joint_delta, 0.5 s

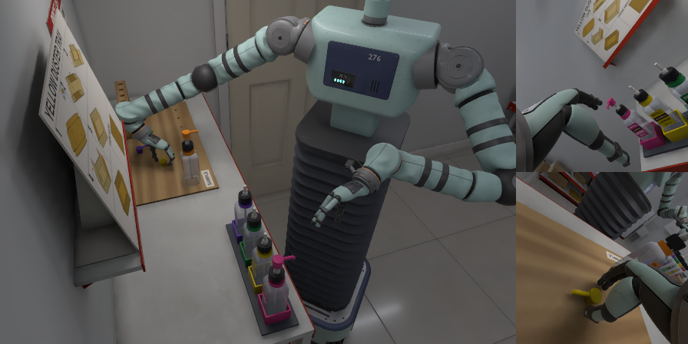R joints 14 55 3 38 126 -129 -94, 266 -581 32, 0 1 -100, -18 98 1, 41, tips 13 12 104, 18 66 105, 4 66 106. L joints 36 46 -58 129 12 -75 87, 441 70 226, 52 -18 -84, -77 32 -55, 81, tips 13 10 103, 18 -89 104, 4 -89 105. Torso joints 401. Base. Camera 1042 192 879, -68 -34 -65, -46 89 1

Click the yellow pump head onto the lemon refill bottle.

R514491498470473516470485t500507500i500491500m500490500 Lt500500500i500500500m500500501
